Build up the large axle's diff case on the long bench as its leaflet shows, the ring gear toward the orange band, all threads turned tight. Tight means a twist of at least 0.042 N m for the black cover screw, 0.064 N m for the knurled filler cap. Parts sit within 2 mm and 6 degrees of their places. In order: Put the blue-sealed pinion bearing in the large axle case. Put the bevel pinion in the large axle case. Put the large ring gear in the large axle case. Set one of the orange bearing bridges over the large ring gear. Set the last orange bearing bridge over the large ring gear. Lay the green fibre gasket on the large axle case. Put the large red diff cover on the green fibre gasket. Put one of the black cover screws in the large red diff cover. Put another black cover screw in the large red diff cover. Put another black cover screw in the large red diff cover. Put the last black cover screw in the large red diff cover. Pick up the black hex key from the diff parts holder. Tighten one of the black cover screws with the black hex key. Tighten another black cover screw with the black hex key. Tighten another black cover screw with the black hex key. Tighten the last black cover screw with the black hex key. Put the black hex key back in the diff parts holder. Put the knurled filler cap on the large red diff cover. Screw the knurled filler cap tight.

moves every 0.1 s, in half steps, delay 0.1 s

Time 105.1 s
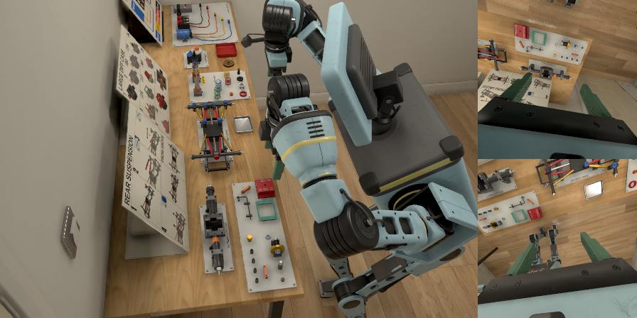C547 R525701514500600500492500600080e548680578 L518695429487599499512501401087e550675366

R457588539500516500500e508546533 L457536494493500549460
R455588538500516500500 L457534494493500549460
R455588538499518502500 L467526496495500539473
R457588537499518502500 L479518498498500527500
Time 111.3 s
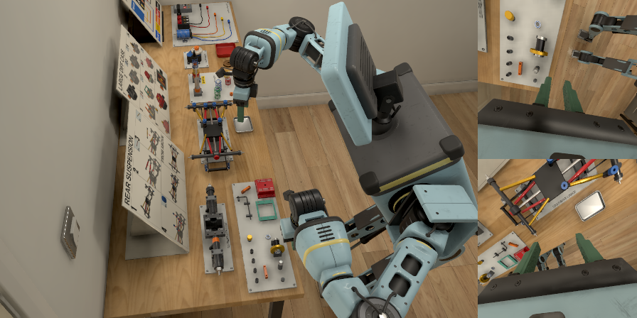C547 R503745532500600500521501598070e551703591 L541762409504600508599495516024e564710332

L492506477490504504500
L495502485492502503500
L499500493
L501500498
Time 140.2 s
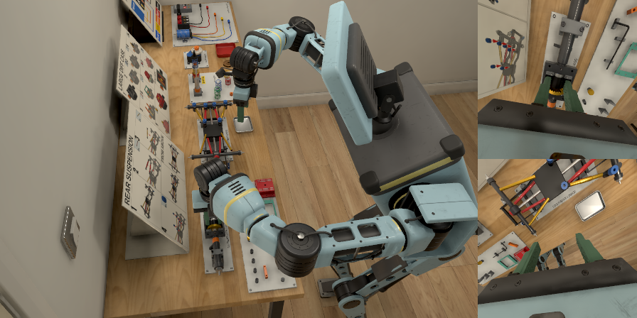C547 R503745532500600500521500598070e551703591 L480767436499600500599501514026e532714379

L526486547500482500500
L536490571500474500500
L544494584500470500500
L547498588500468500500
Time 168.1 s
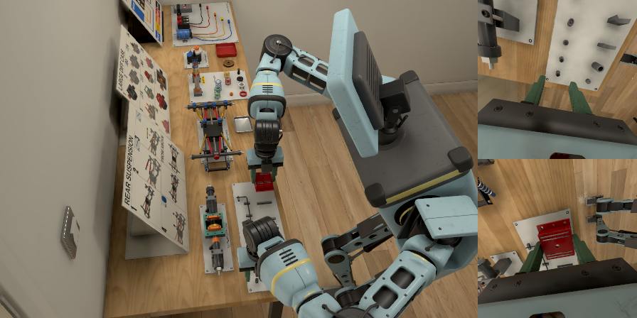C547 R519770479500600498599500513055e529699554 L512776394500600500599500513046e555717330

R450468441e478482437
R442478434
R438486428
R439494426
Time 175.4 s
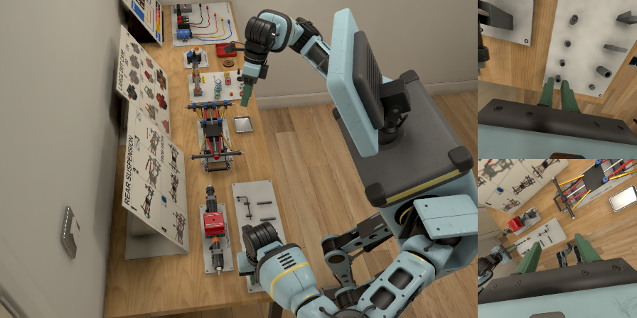C547 R505712510482595476517527595066e552697579 L512782394500600500599500514015e555720330

hold
hold
L500496500
L500490500
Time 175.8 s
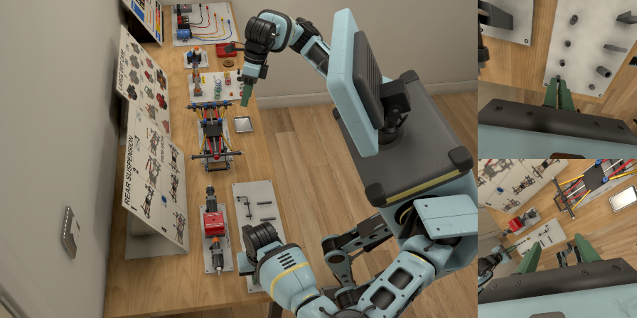C547 R505712510482595476517527595066e552697579 L512782394500600500599500514006e555720330

L500486500
L500482500
L497474501
L497458503
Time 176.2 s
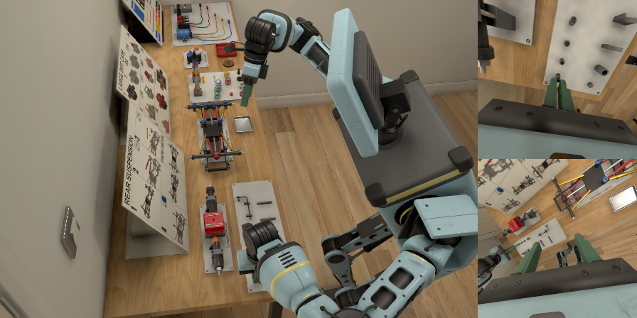C547 R505712510482595476517527595066e552697579 L512779394499600500599501514006e555719330

L490446509
R502500501 L478442517
L468448526
L455458536
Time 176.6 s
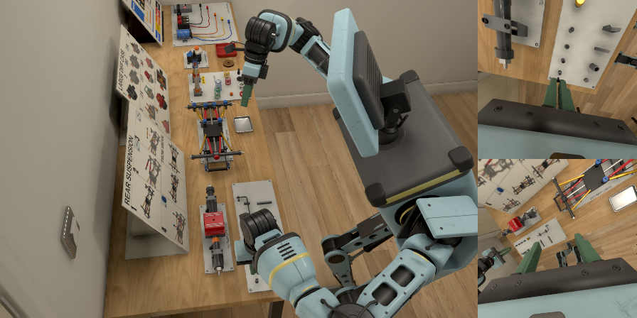C547 R505712510482595476517527595066e552697579 L509768396499600500599501514006e553715332

L443470546e459476555
L433480555e454480568
L426490561
L423496564
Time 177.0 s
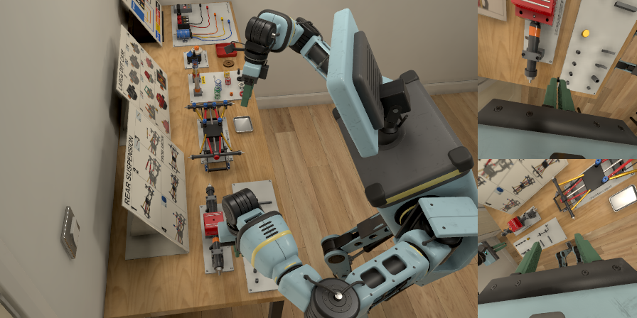C547 R505712510482595476517527595066e552697579 L498761406500600500599500514006e544710344

L423502564
L425508563
L439512551
L462512530
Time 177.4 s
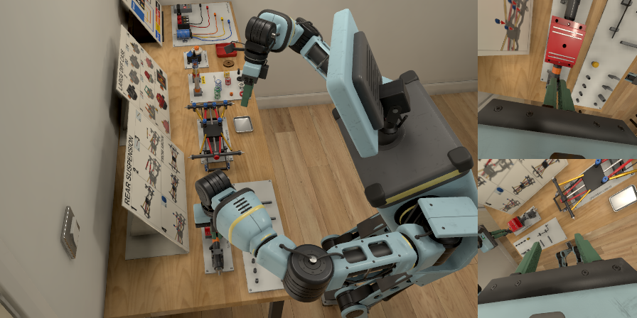C547 R505712510482595476517527595066e552697579 L481761419501600500599499514006e535710364

L483510510
L496506500502502501500
L500502500
L500500500500500500500
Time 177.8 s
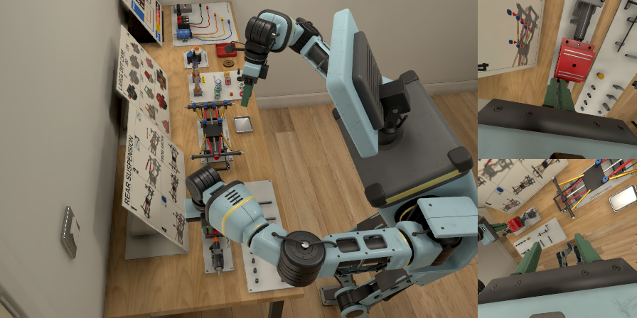C547 R505712510482595476517527595066e552698579 L476763424500600501599500513006e533712371

hold
hold
L500502500
L500506500
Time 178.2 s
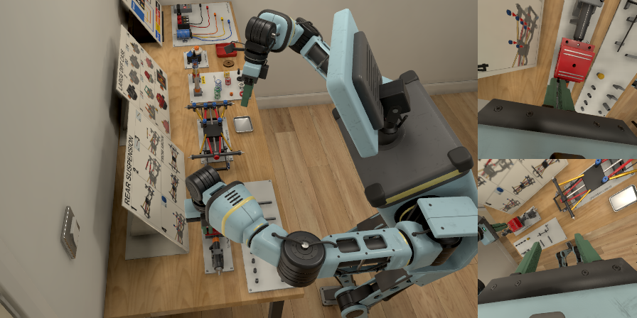C547 R505712510482595476517527595066e552698579 L476763424500600501599500513006e533712371

L500510500
L500508500
L500506500
L500506500
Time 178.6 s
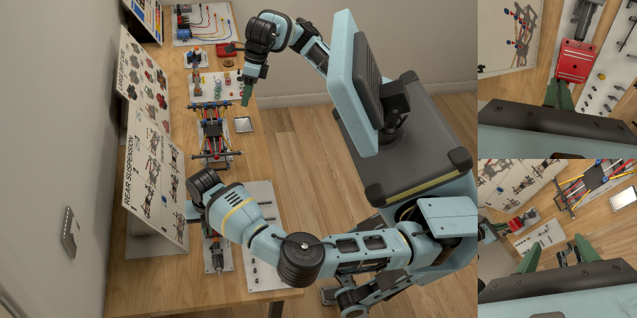C547 R505712510482595476517527595066e552698579 L476765424500600500599500513006e533712371

L500506500
L500504500
L500504500
L500506500
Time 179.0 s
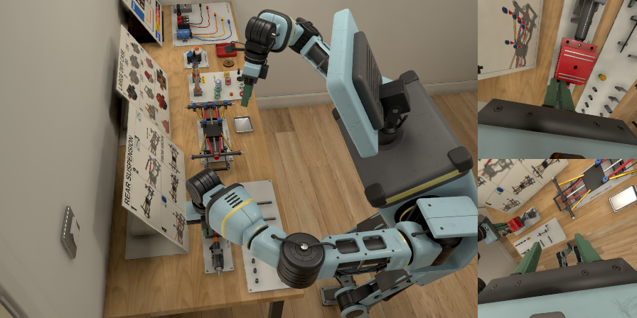C547 R505712510482595476517527595066e552698579 L476766424500600501599500513006e533713371

L500508500
L500508500
hold
L500500500
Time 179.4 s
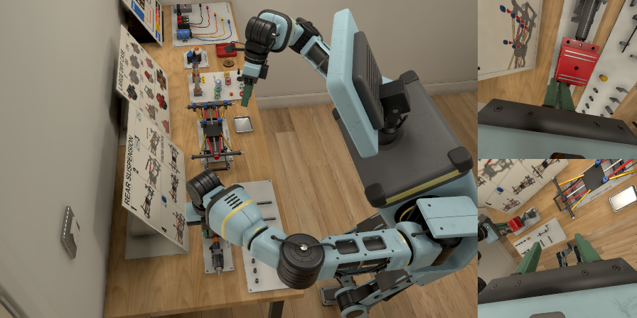C547 R505712510482595476517527595066e552698579 L476767424500600501599500514006e533714371

hold
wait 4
L500500500500500500510
L502500501500500500508
hold
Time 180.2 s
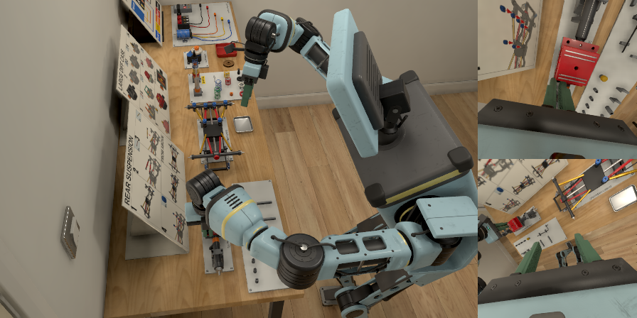C547 R505712510482595476517527595066e552698579 L476767424500600501599500514012e533714371

L500500500
L500496500
L500488500
L503482499
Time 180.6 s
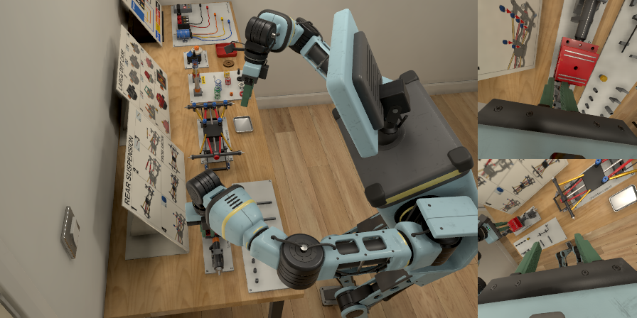C547 R505712510482595476517527595066e552698579 L477767424500600500599500514014e533714371

L514482493
L533484483
L560488468
L580492456
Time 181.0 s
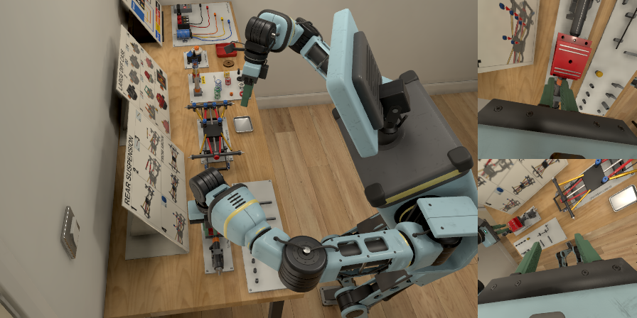C547 R505713510482595476517527595066e552698579 L480763422500600501599500513014e534712367

L588498451
L589506454498500499500
L579518458
L568532465
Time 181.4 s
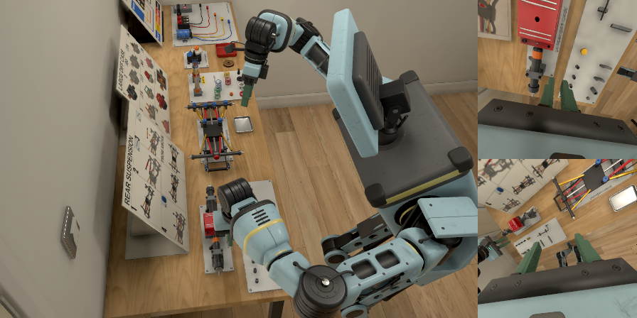C547 R505712510482595476517527595066e552698579 L498762412499600500599501513014e542711348

L552544473
L533546481
L517542490
L506532496e505508493
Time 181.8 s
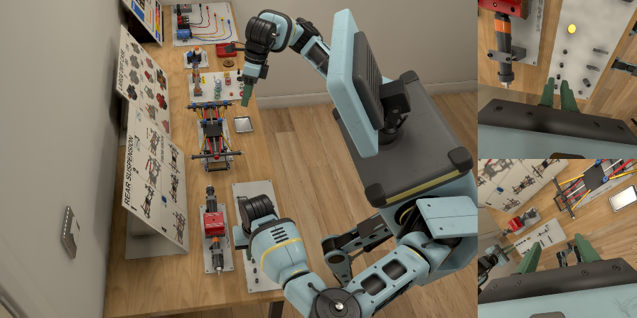C547 R505712510482595476517527595066e552698579 L510771406499600500599501514014e548716339

L503520499
L500508500
hold
hold
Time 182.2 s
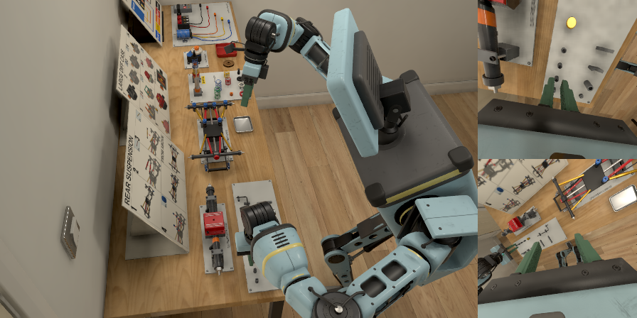C547 R505712510482595476517527595066e552697579 L511776405500600500599501514014e548717338

L500508500
L500516500
L500522500
L500524500
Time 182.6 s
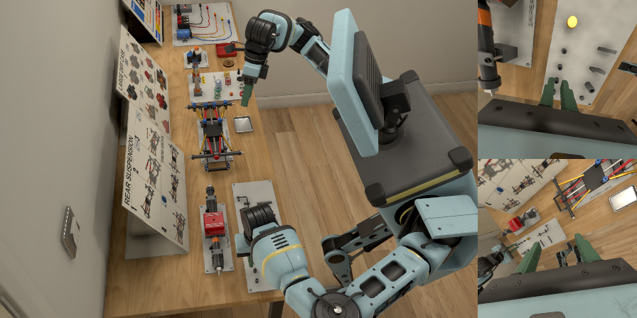C547 R505712510482595476517527595066e552697579 L510778405500600500599501514014e548718338

L500520500
L500514500
hold
L500502500
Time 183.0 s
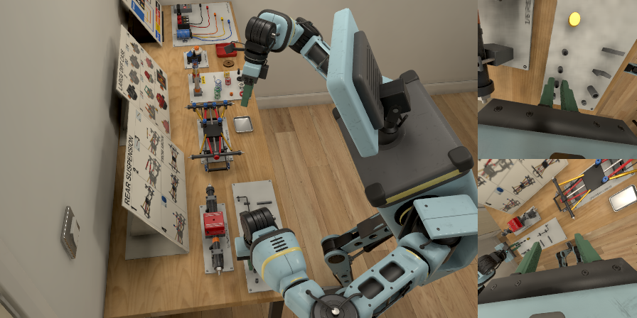C547 R505712510482595476517527595066e552697579 L510782405500600500599500514014e548720338

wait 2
L500500500500498500486
hold
L500500500500500500500
hold
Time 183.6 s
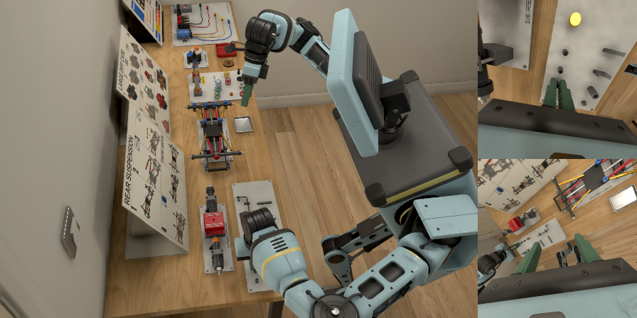C547 R505712510482595476517527595066e552697579 L510782405499600500599501514006e548721338

L500496500
L500490500
L500484500
L500480500
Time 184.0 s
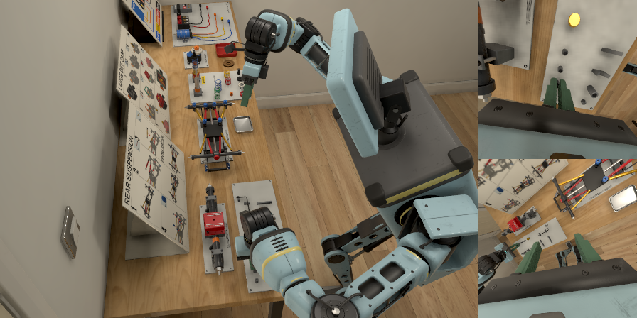C547 R505712510482595476517527595066e552697579 L510781405500600500599501514006e548720338

L497470501
L496456505
L489446511
L482442519
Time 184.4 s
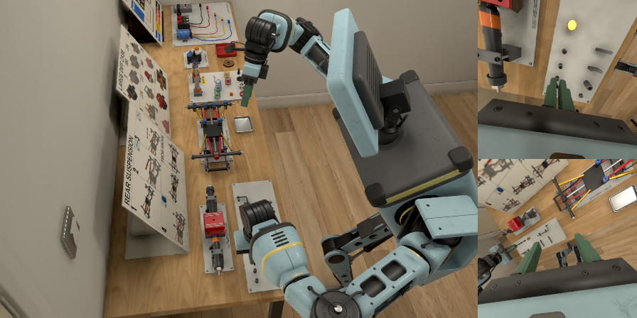C547 R505712510482595476517527595066e552697579 L510773406499600500599501514006e548717339

L471448529
L461454538
L452466550
L442476559e462482573
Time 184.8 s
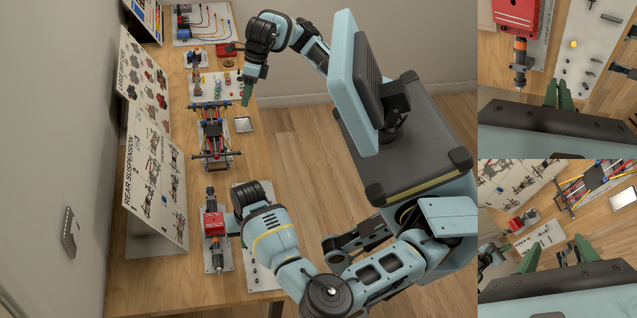C547 R505712510482595476517527595066e552697579 L503762413500600500599500514006e543712346

L437486565e464488580
L434492568e469492584
L433498566
L433502566
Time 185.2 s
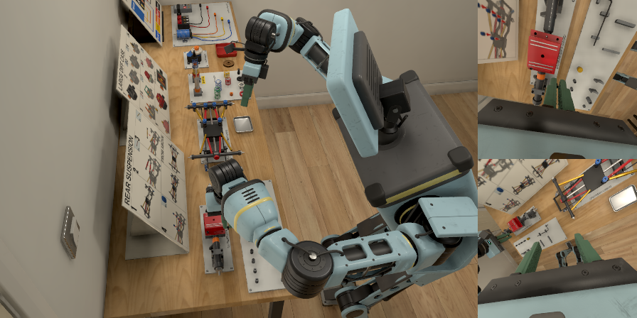C547 R505712510482595476517527595066e552697579 L489759427500600500599500514006e535709363

L435504565
L439500562
L449504553
L472516528
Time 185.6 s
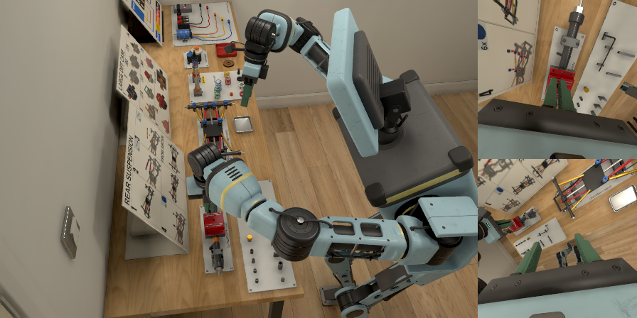C547 R505713510482595476517527595066e552697579 L476759441501600500599499514006e531709386

L491524505
L499520497
L500510500
L500504500
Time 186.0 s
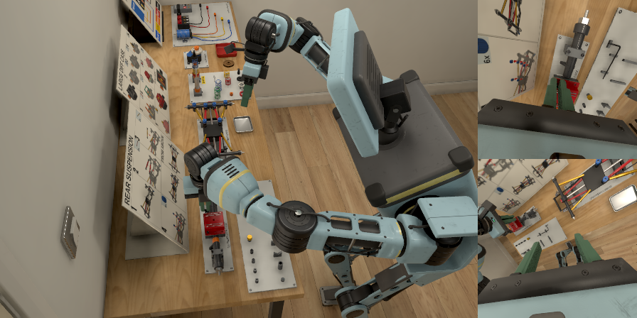C547 R505712510482595476517527595066e552697579 L474763443500600500599500514006e531712392

hold
hold
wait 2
L500502500
L500506500
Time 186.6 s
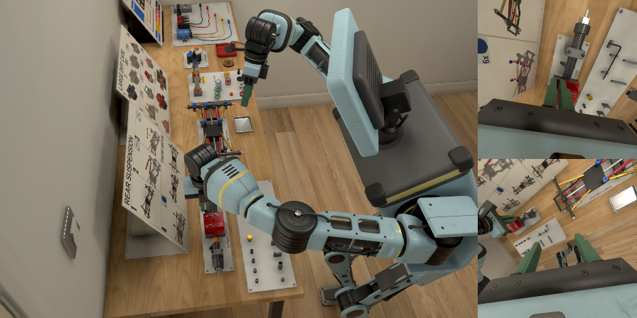C547 R505712510482595476517527595066e552697579 L474763443500600500599500514006e531712392

L500510500
L500508500
L500506500
L500504500
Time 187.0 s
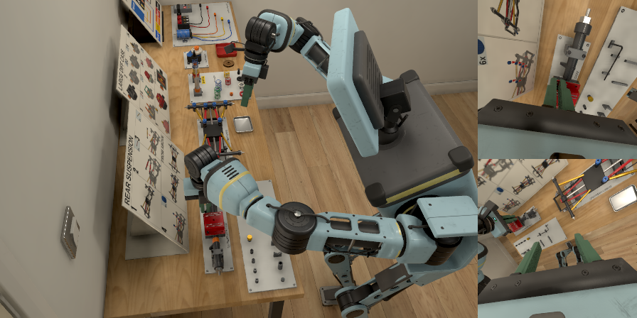C547 R505712510482595476517527595066e552697579 L474765443500600500599500514006e531713392

L500506500
L500506500
L500506500
L500506500
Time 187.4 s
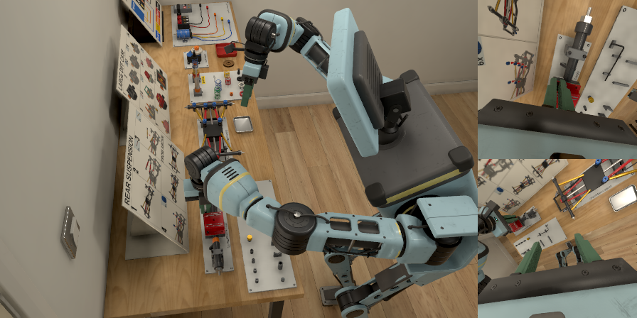C547 R505712510482595476517527595066e552697579 L474766443500600500599500514006e531713392

L500508500
hold
hold
hold
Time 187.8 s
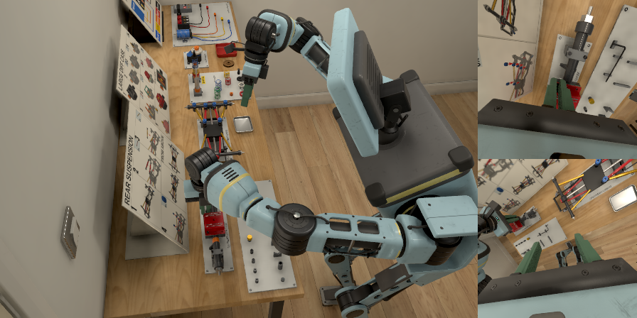C547 R505712510482595476517527595066e552697580 L474767444500600500599500514006e531714392

hold
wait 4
L499500497500500500510
L499500497500500500508
L500500500
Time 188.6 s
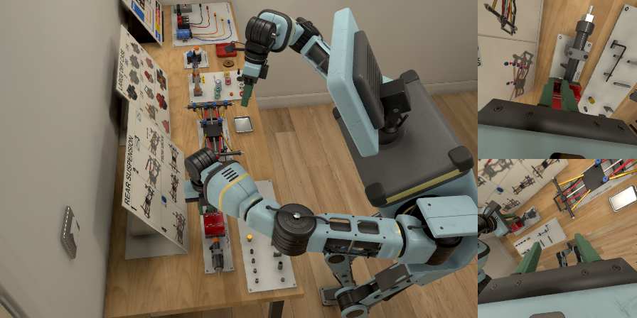C547 R505712510482595476517527595066e552697579 L473767443500600500599500514014e531714392

hold
L501492503
L500476500
L506468496
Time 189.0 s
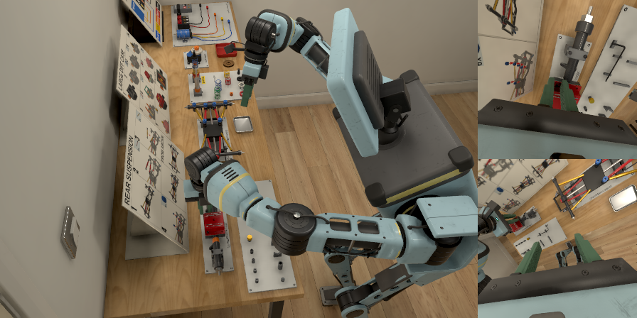C547 R505712510482595476517527595066e552697579 L474766443500600500599500514014e531714392

L517474485
L532484470
L552490452
L565494440
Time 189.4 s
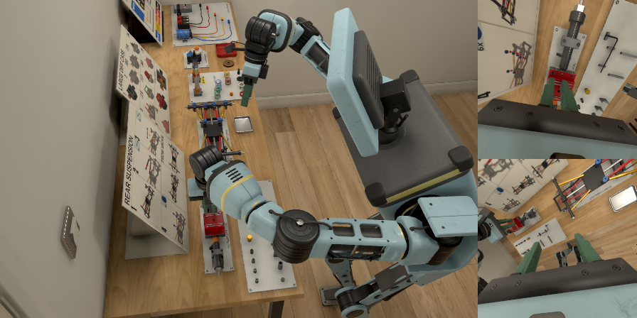C547 R505712510482595476517527595066e552697580 L479761439499600500599501514014e531711385

L572498434
L574500433
L574506433
L571514436
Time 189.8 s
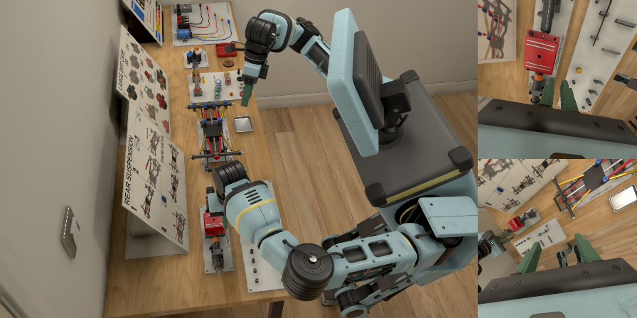C547 R505712510482595476517527595066e552697580 L494760424499600500599501514014e536710362

L567526441
L554538451
L540550464
L527552476
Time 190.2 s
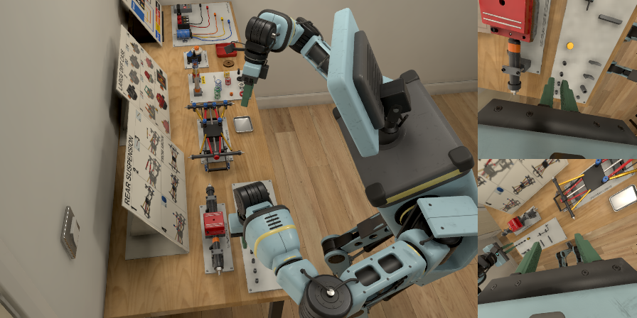C547 R505712510482595476517527595066e552697580 L507767412499600500599501514014e543713346

L513544488
L504532495
L501518498e500502500
L501508498
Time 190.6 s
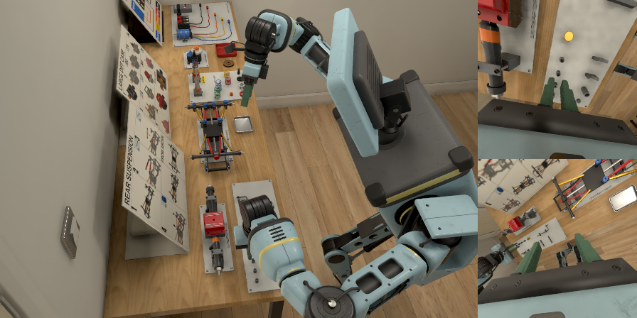C547 R505712510482595476517527595066e552697580 L510775410500600500599500514014e545718342

L500502500
hold
hold
L500508500
L500516500
